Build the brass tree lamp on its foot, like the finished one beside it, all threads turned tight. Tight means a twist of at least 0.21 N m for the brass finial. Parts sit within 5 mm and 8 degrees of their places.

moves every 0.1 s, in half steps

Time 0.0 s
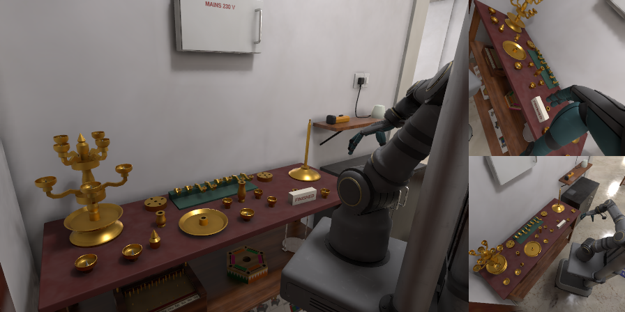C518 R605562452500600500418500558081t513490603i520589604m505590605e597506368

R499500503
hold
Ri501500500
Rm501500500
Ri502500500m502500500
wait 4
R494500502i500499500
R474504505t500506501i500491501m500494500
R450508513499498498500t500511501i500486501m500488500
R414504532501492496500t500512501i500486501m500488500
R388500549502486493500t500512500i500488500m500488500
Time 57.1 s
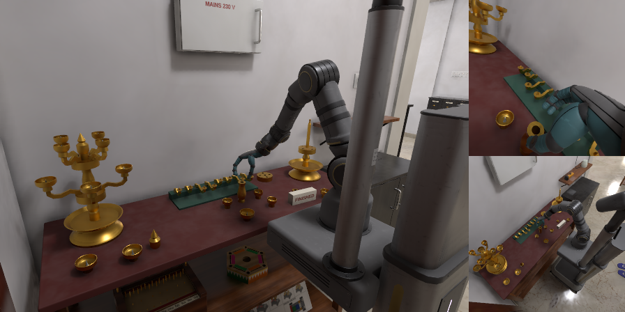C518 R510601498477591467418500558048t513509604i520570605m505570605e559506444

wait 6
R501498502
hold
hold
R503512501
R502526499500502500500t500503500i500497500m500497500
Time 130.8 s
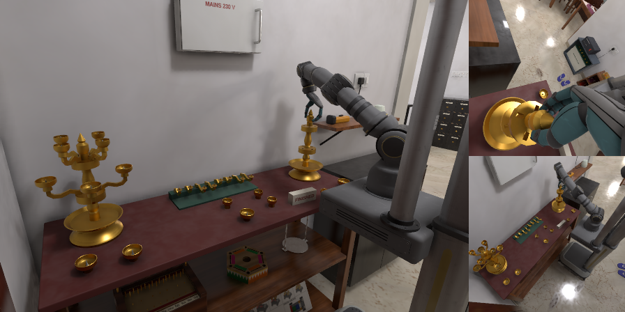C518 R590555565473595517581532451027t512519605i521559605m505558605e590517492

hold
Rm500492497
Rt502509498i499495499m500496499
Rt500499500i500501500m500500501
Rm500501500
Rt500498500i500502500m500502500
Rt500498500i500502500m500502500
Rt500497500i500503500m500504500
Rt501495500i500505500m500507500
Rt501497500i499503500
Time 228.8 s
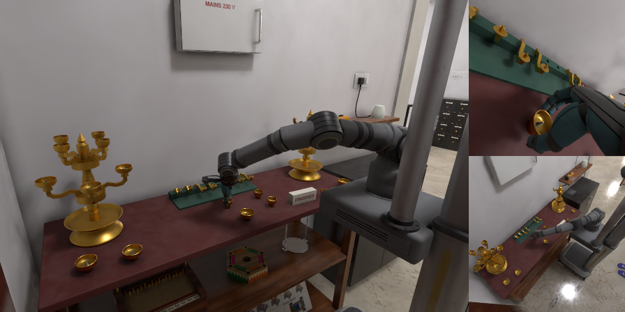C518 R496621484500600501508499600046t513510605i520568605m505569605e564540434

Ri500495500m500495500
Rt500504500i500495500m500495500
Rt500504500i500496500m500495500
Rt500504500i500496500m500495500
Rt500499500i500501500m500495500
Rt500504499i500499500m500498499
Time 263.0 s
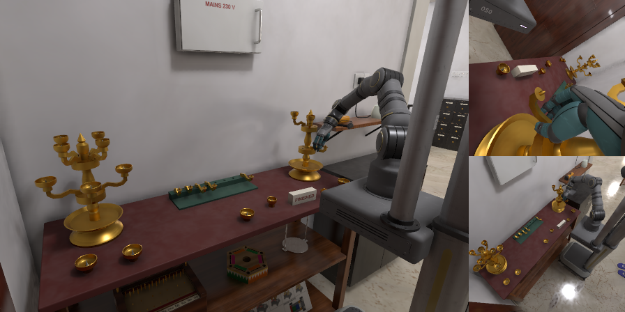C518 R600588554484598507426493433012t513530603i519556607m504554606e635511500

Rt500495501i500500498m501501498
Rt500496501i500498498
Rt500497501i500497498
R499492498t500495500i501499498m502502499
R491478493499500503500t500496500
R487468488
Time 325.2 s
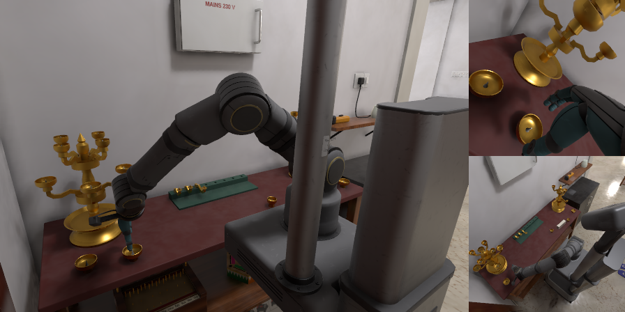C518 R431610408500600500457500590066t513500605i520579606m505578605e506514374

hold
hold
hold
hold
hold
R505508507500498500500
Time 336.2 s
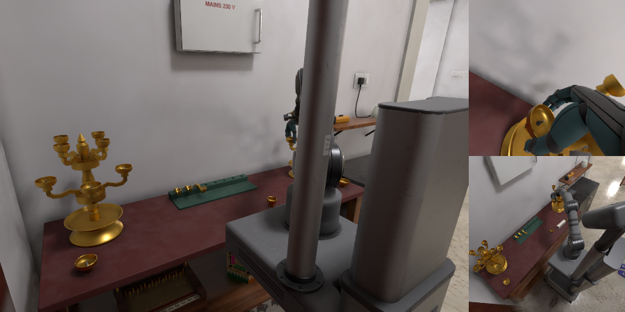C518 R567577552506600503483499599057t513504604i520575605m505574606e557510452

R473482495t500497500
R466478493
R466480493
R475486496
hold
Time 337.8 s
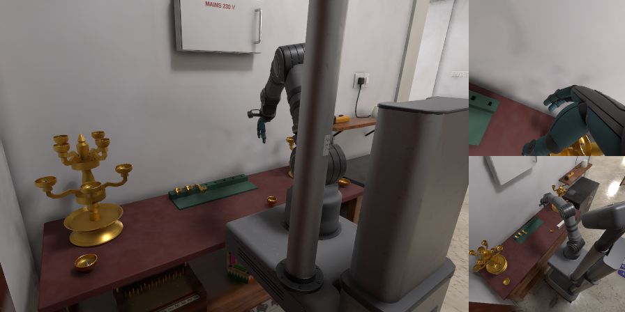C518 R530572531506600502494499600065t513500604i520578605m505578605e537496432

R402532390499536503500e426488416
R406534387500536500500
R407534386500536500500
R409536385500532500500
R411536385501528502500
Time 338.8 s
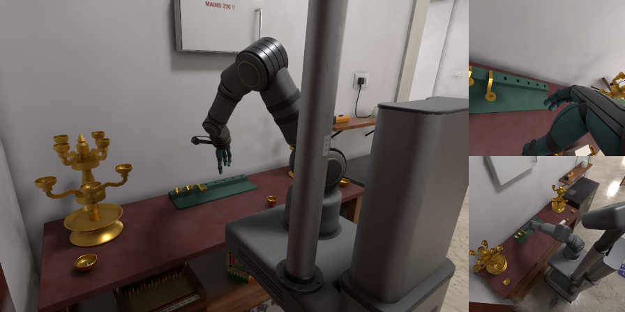C518 R491588483504600500525499597065t513500604i520578605m505578605e515498399

R406536389499470503500
R405536391498460501500
R403534392498454501500
R402534394498450501500
R402532394499446503500
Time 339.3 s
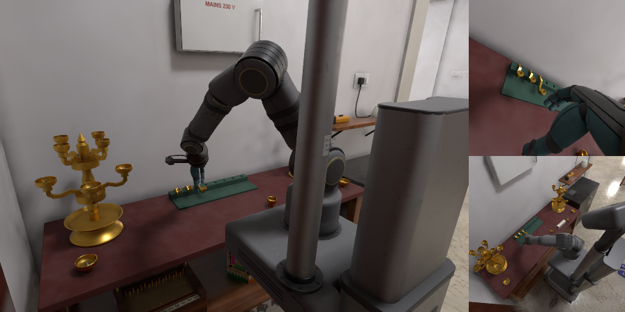C518 R470595459503600501498499600065t513500604i520578605m505578605e514500388

R400532395499444503500
R398530396499446503500
R396530396497450503500
R397530398496452501500
R397530398496456501500
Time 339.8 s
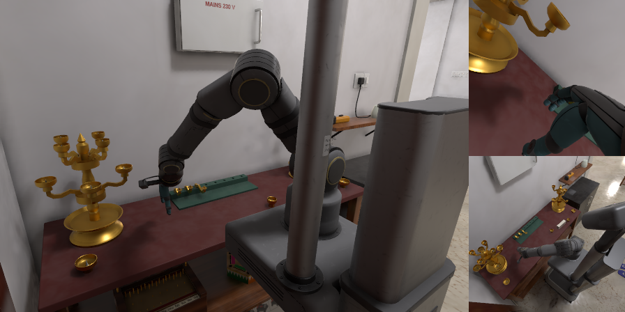C518 R448602437502600501460500592065t513500604i520578605m505578605e511505382

R398528400498462501500
R398528400499468503500
R396530401499474503500
R396530401499480503500
R396530401499484503500
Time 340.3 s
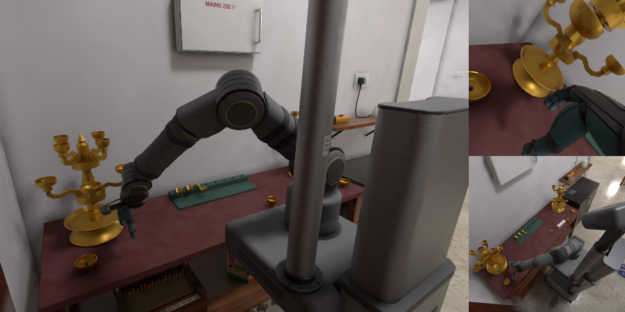C518 R425609415501600501440500580065t513500604i520578605m505578605e503514378

R399530406
R407530414
R428528434498498501500
R451522456
R475512477
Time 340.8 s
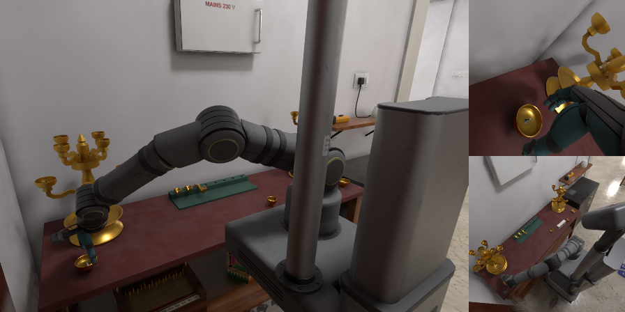C518 R407615398501600500437500578065t513500604i520578605m505578605e495530377

R489504491
hold
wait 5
R501498504
hold
hold
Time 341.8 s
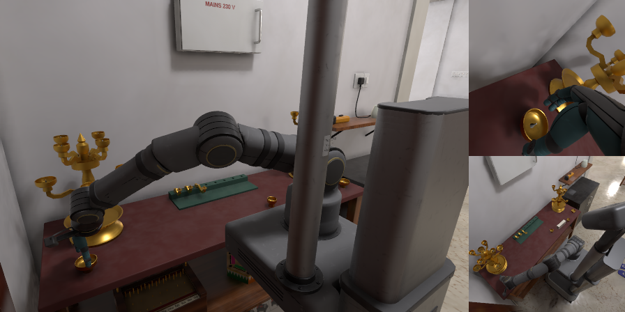C518 R406616397500600500437500577065t513500604i520578605m505578605e494532377

R502510506
R501522508t500502500i500498500m500498500
R501528508501502502500t500505501i500497501
R499526504t500502500i500498500
R501516502t500505500i500497500m500498499
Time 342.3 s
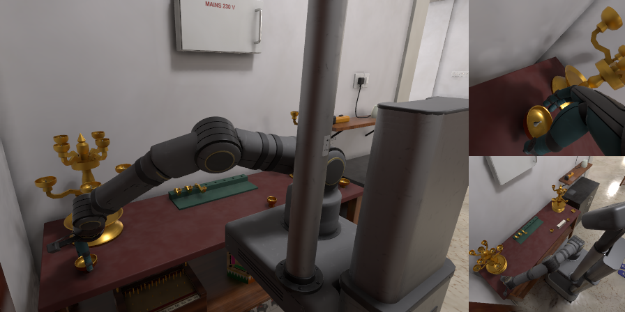C518 R406620398500600500437500578060t513503605i520576606m505577605e493534377

Rt500508500i499495500m500496500
Rt500499500i500501500m500500499
Rt500501500i500498500m500498500
Rt500503500i500496500m500495500
Rt500503500i500496500
Rt500503500i500495500
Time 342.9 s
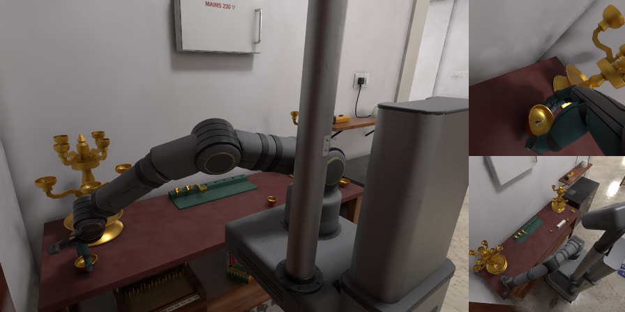C518 R406621398500600501437499578050t513508605i520571605m505571605e493535377

Rt500503500i500495500m500495500
Rm500495500
Rt500498500i500500499m500500501
Rt500504500i500499500m500499500
Rt500510499i500496500m500497499
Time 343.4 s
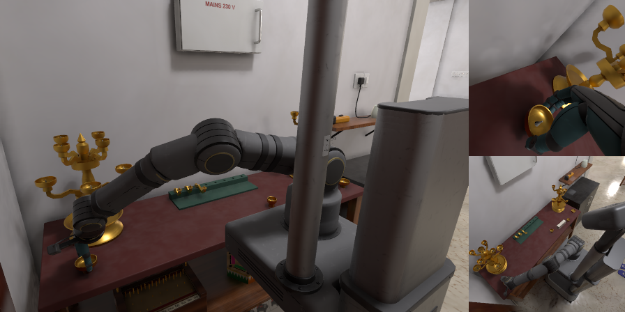C518 R406621398500600501437499578047t513508605i520568605m505568606e493535377

Rt501514498i499493500m500494498
R501498502
R501488502t501514498i499491499m500492498
R501478502m500492499
R501470502
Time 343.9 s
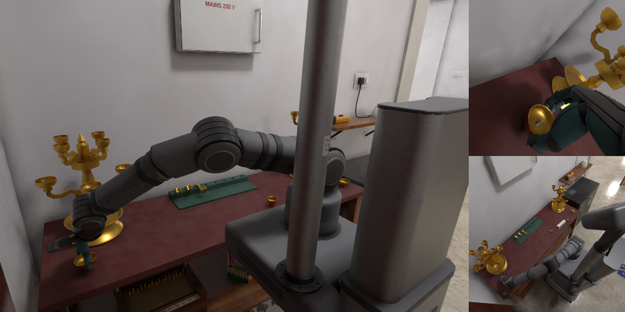C518 R406619398500600500437499578044t513510604i520567605m505567605e493534377

R501472502
R501478502
hold
hold
hold
hold
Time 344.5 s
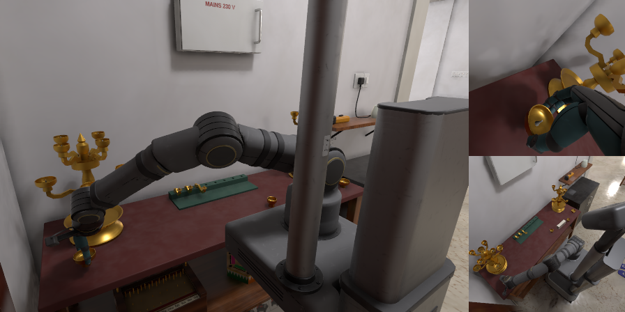C518 R406616398500600501437499578044t513510604i520567605m505567605e494532377

R517490519
R537482538
R565472566
R585468587
R601466601
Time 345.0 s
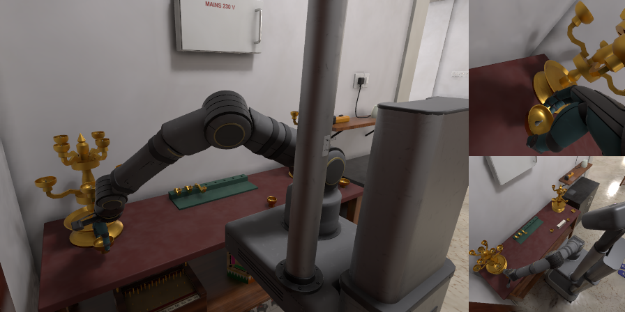C518 R417611409499600501437499578044t513510604i520567605m505567605e498522377

R606468605
R609468606499506498500
R609470606499512498500
R609468606499520498500
R608470604500526500500
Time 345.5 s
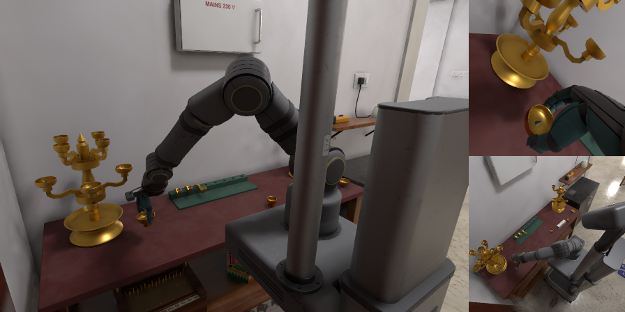C518 R439605431499600500443500582044t513510604i520567605m505567605e508507383

R610470604500534500500
R610470604500544500500
R609468602500554500500
R609468602502562499500
R611468601502570499500
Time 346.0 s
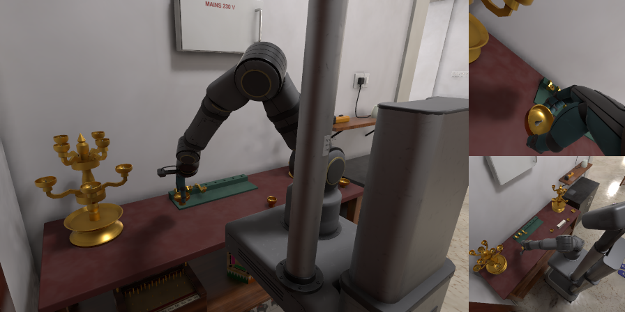C518 R462598453499600500475499597044t513510604i520567605m505567605e514501386

R611470601502576499500
R613468598502580499500
R612468597502582499500
R614468596502584499500
R614468596502582499500
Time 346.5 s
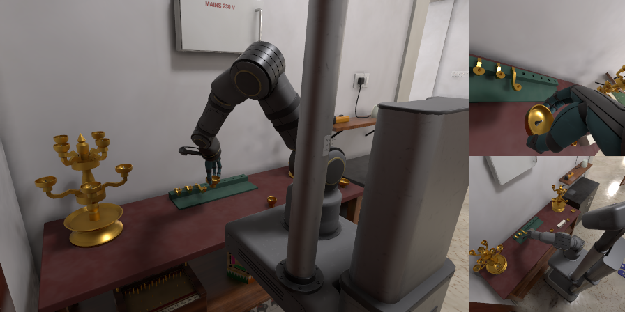C518 R486592473499600502533499594044t513510604i520567605m505567605e513500390

R617468593501574497500
R618468590501564497500
R621468587502550499500
R625468586502538499500
R628466581
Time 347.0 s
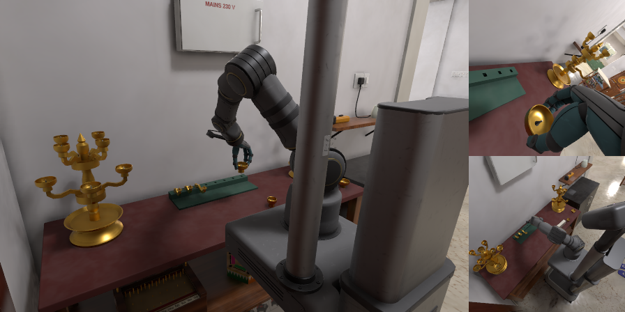C518 R512585492501600502568498573044t513510604i520567605m505567605e510501402

R630466576502504499500
R631466571502486499500
R633468566502470499500
R637468560502456499500
R635470555502448499500
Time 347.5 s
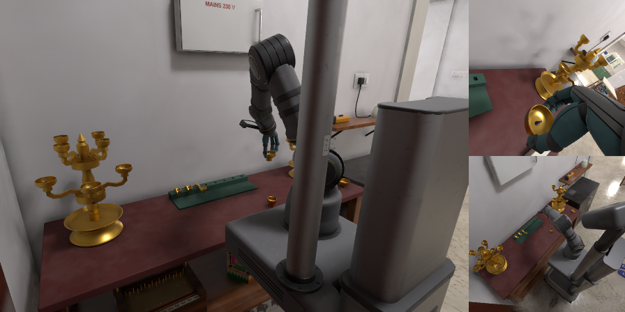C518 R540579506500600503555498583044t513510604i520567605m505567605e522495413

R622474547503448501500
R605478540503452501500
R595480535502456499500e586488523
R593480536502460499500e564498526
R594480539502460499500e552504535
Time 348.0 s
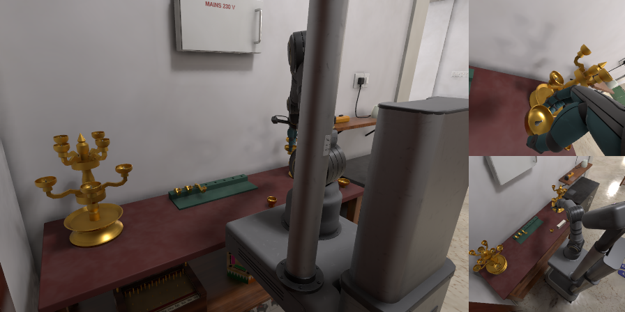C518 R561575514499600503525497597044t513510604i520567605m505567605e544490419

R598482544502462499500
R606484556503462501500
R615486568503466501500
R623488580503472501500
R624490588503480501500
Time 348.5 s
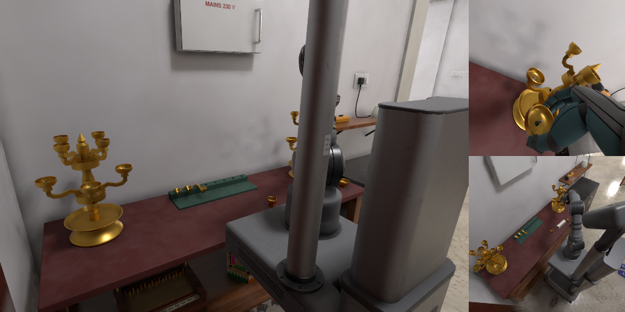C518 R584572528497600503501497600044t513510604i520567605m505567605e554495433

R618496590
R607500590502498499500
R584506572
R558512552
R531510529
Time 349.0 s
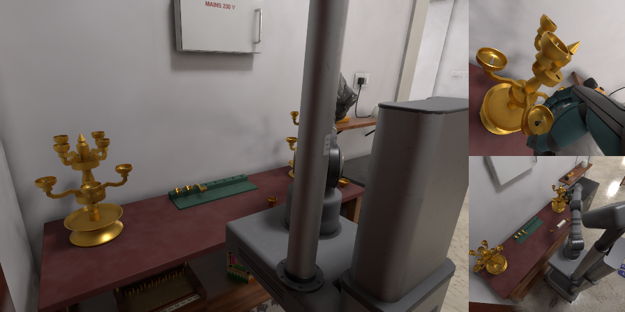C518 R603572543497600504498496600044t513510604i520567605m505567605e566510450

R513506514502500499500
hold
hold
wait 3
R497498499
hold
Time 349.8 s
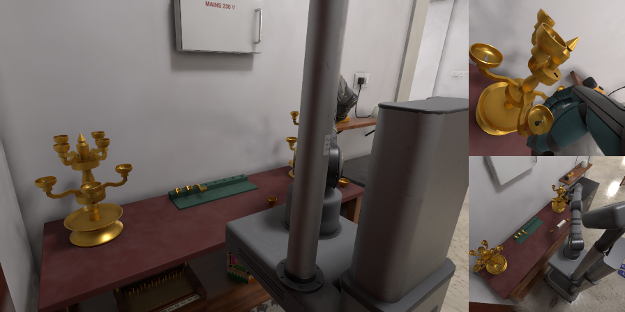C518 R604573544497600505498495600044t513510604i520567605m505567605e567513452

R497500499
hold
hold
hold
R499502498
R501506496
